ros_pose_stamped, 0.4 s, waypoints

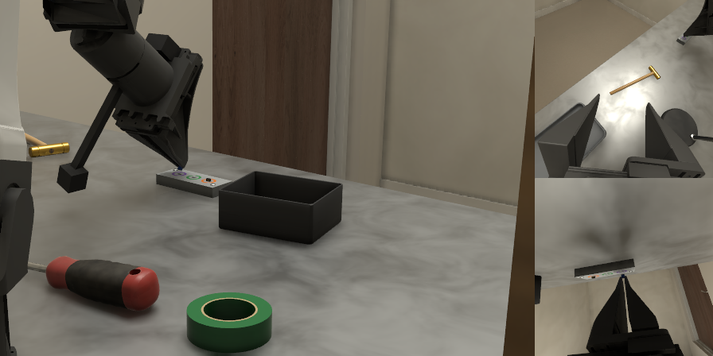R 446 -59 30, 76 12 -64, -16 99 -1, 4. L 369 315 118, 58 -50 -65, -72 -68 -12, 75. Camera -179 -813 291, 69 67 -28, 70 -71 2
right_pose: {position: {x: 0.4458, y: -0.0590, z: 0.0305}, orientation: {x: -0.074, y: 0.901, z: 0.031, w: 0.425}}
right_gripper: {position: 0.0044}
left_pose: {position: {x: 0.3688, y: 0.3151, z: 0.1181}, orientation: {x: 0.824, y: -0.380, z: 0.404, w: 0.116}}
left_gripper: {position: 0.0750}

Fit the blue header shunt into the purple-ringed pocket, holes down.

right_pose: {position: {x: 0.4450, y: -0.0596, z: 0.0248}, orientation: {x: -0.076, y: 0.903, z: 0.028, w: 0.421}}
right_gripper: {position: 0.0000}
left_pose: {position: {x: 0.3688, y: 0.3149, z: 0.1180}, orientation: {x: 0.824, y: -0.380, z: 0.404, w: 0.116}}
